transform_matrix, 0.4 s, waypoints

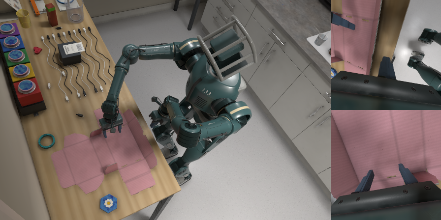R 538 -58 35, -2 17 -99, 100 1 -2, 70. L 332 -1 82, 33 -4 -94, -94 -3 -33, 0. Base. Camera 801 602 1415, -36 -42 -83, -89 43 17
right matrix: -0.009 1.000 -0.021 0.538 0.986 0.012 0.165 -0.058 0.165 -0.019 -0.986 0.035; gripper: 0.070
left matrix: 0.016 -0.944 0.330 0.332 -0.999 -0.031 -0.038 -0.001 0.046 -0.329 -0.943 0.082; gripper: 0.000
base: 0.000 0.000 0.000

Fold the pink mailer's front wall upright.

right matrix: -0.010 1.000 -0.019 0.550 0.986 0.012 0.164 -0.057 0.164 -0.017 -0.986 0.008
left matrix: 0.018 -0.879 0.477 0.327 -1.000 -0.017 0.007 -0.032 0.002 -0.477 -0.879 0.040
